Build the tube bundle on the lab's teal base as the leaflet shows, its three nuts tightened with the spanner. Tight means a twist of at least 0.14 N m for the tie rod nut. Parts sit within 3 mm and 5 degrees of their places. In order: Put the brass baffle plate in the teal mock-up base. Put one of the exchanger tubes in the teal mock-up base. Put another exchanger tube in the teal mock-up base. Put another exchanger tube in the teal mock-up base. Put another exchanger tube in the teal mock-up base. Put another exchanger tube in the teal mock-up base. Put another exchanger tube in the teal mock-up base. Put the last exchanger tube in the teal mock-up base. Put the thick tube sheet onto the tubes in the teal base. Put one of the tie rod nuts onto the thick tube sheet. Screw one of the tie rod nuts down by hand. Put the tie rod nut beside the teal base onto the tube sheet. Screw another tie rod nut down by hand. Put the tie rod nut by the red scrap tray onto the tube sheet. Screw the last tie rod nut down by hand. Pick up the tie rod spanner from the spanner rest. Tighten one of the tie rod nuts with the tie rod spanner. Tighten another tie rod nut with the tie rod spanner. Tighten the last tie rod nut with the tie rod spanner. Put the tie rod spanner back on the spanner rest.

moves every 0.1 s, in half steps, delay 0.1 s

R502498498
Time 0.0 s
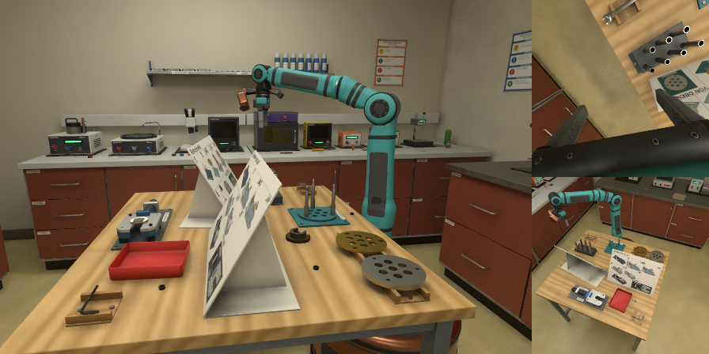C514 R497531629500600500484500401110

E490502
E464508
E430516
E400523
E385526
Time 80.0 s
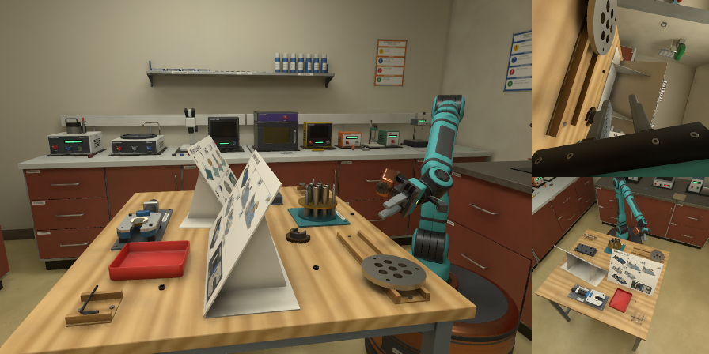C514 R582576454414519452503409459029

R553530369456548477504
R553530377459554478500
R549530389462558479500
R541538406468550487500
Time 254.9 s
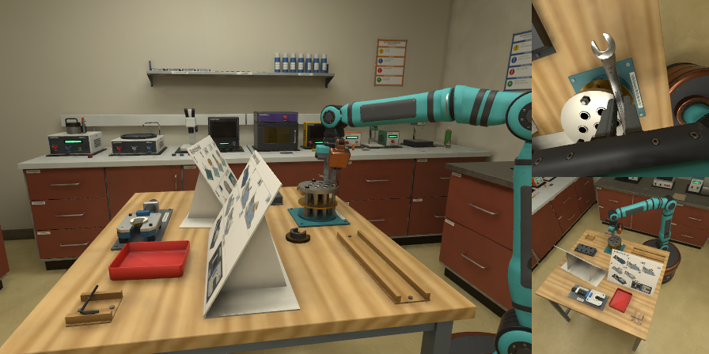C514 R559573535494600500600506503012

R528496496500544500500
R528496494500542500500
R525496493500538498500
R523496494500534498500
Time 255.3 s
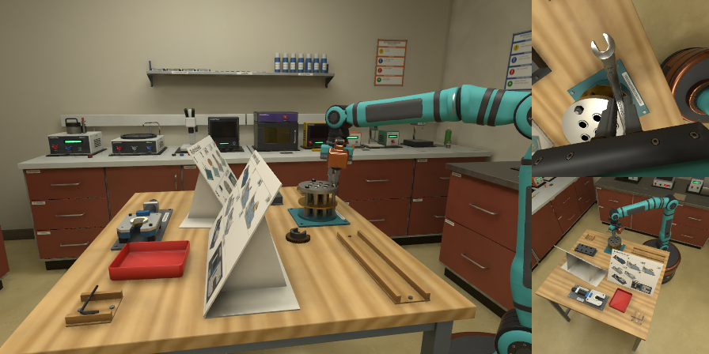C514 R562573534494600502598506482012

R521496493500530498500
R519496493500528500500
R518496492500528500500
R518496491500528500500
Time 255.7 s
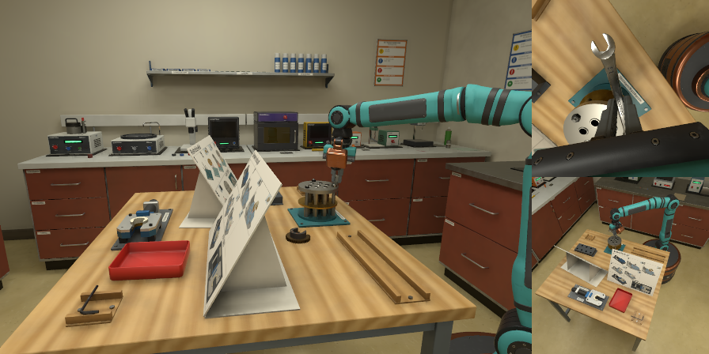C514 R565573533495600503593506464012

R518496491500528500500
R517496490500526500500
R514496493500520500500
hold
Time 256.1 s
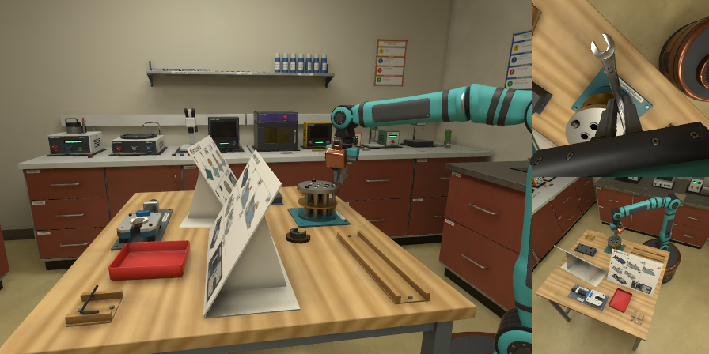C514 R567573532495600504587506451012

hold
hold
hold
R500496500500492500500
R497494502500484500500
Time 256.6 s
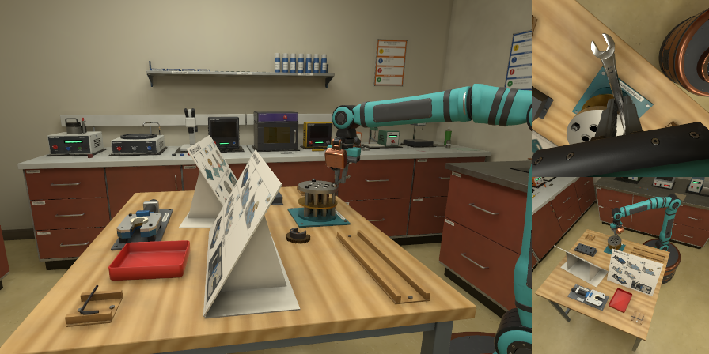C514 R568573532495600504585506448012

R495484503500484500500
R495472503499486498500
R489464508499484498500
R476462519499478498500
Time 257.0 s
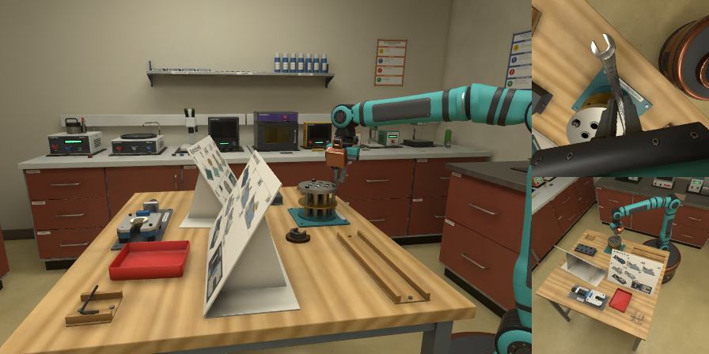C514 R567572533495600503588506454012

R452472538499462498500
R430482554499446498500
R413490568500434500500
R406496573500430500500
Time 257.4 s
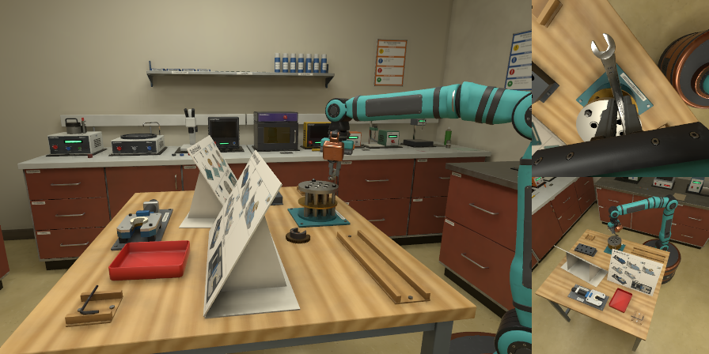C514 R561567537496600502595505469012

R406496573500428502500
R412500568502432502500
R434510553502446502500
R456518536502466502500
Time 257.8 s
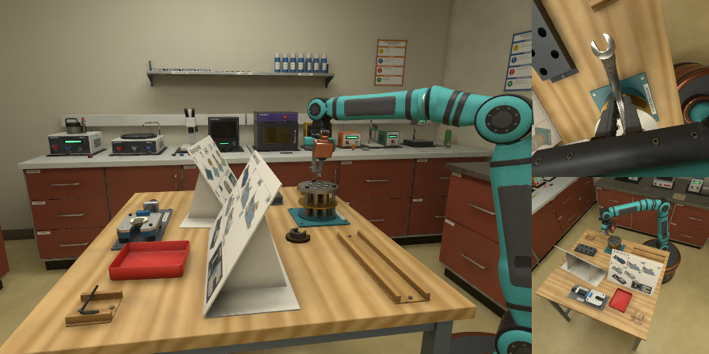C514 R545567550495600500599505510012

R477518519
hold
hold
R500500500500498500500
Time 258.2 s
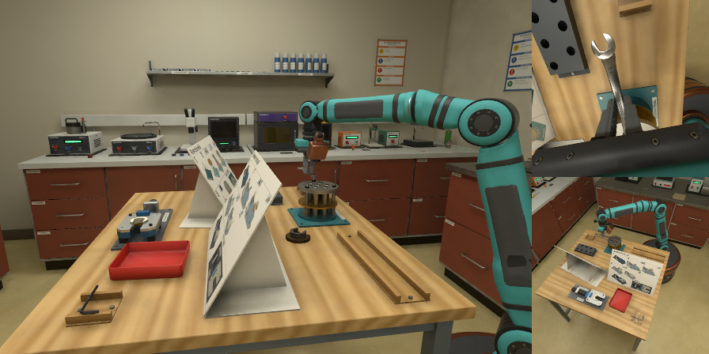C514 R541570553495600500598505520012

hold
R502496498
hold
hold
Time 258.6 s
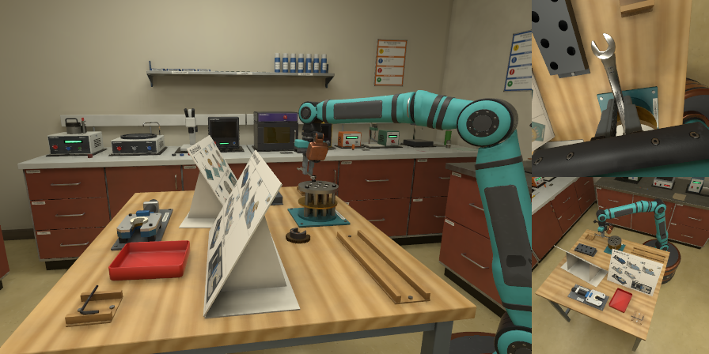C514 R541570553495600500598505521012

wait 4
R503502497
R503506497
R503510497
R502510498
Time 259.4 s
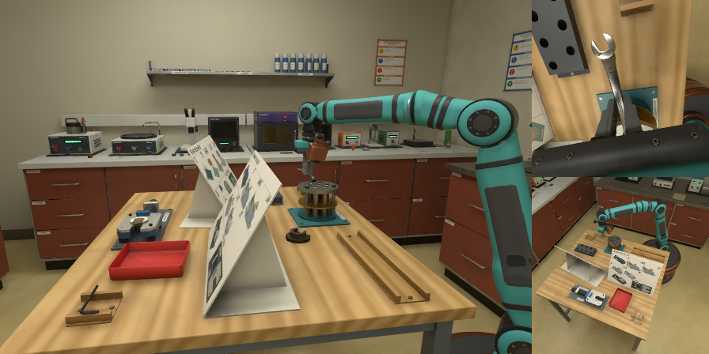C514 R541571553495600500598505521012

R502506498
hold
hold
hold
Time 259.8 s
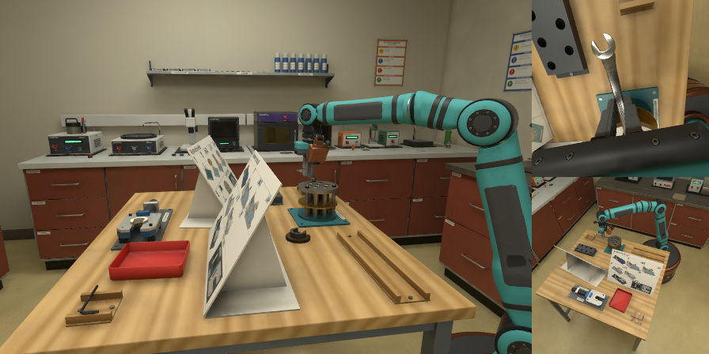C514 R541572553495600499598505521012

R502500498
R500500498
hold
R503500497
hold
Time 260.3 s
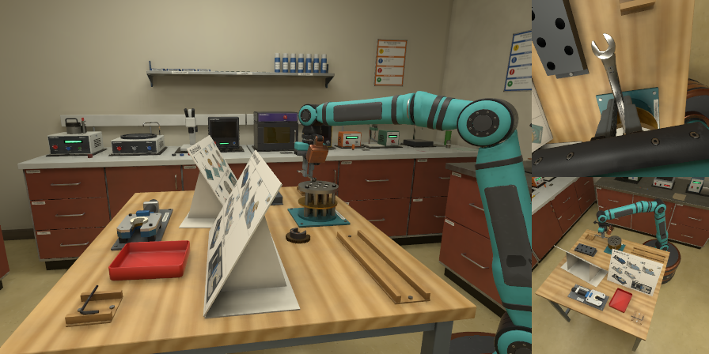C514 R541573553495600500598505521012

R504496499
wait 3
R500496498
hold
R502496498
hold
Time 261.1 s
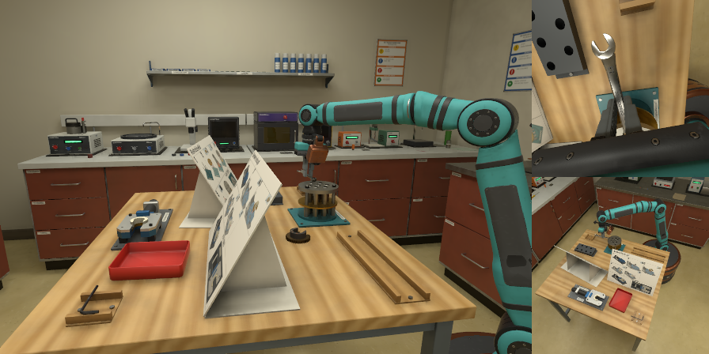C514 R541573553495600500598505521012

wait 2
R502498498
R504500499500502500500
R510500500500514500500
R516500499500526500500
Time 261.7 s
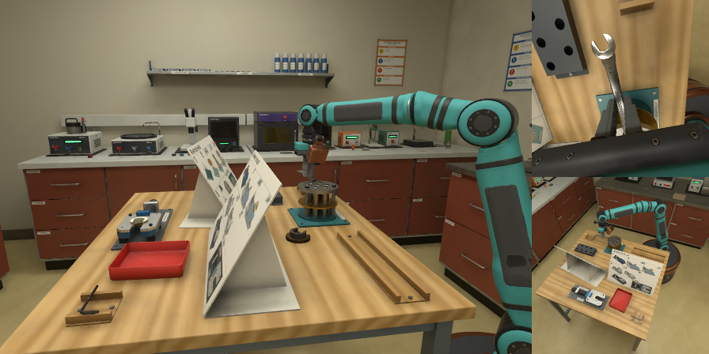C514 R541573553495600500598505520012

R524498501500536500500
R526498500500542500500
R528498499500544500500
R528498497500544500500
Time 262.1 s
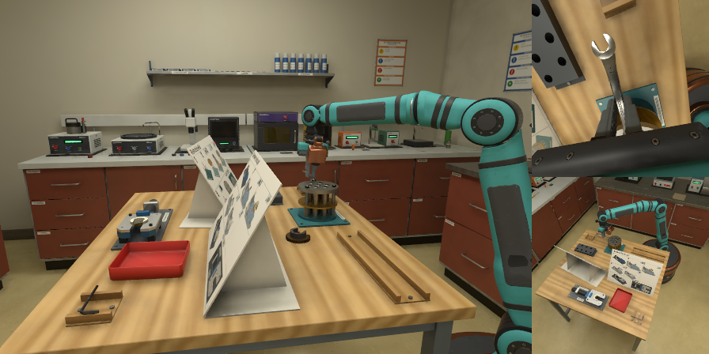C514 R544573554495600500600505499012

R530496496502544500500
R528496494502544500500
R525496493500540500500
R523498494500534498500
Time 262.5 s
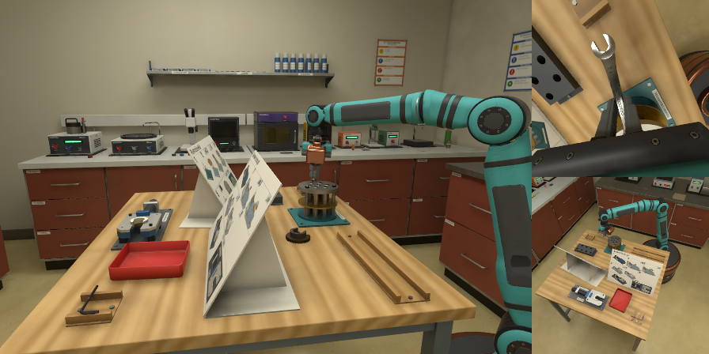C514 R548573553495600503597506476012

R521498493500530498500
R519496492499528498500
R518496492500528500500
R518496491500528500500
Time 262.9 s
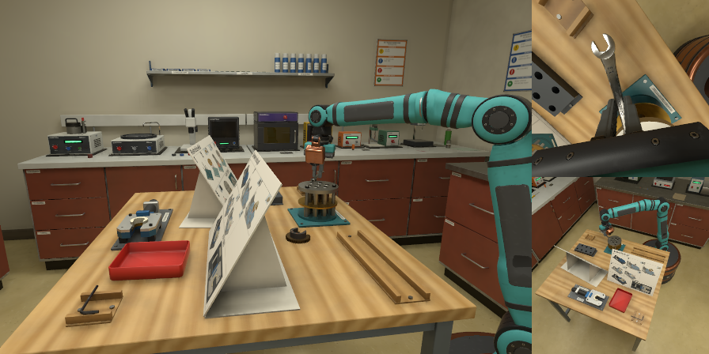C514 R550573552495600503593505463012

R518496490500528500500
R518496492500526500500
R514496493500520500500
hold
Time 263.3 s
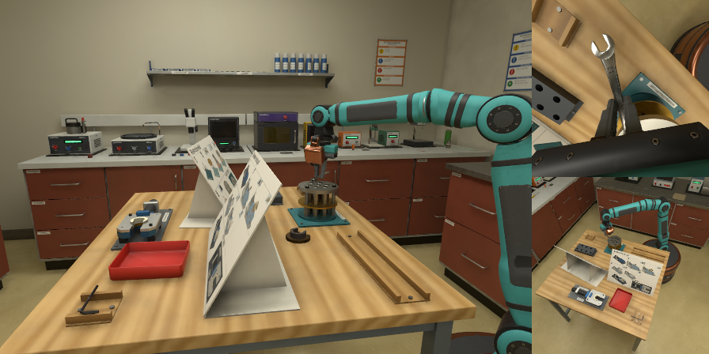C514 R552573551496600504586506449012

hold
hold
hold
R500496500500492500500
R497494502500484500500
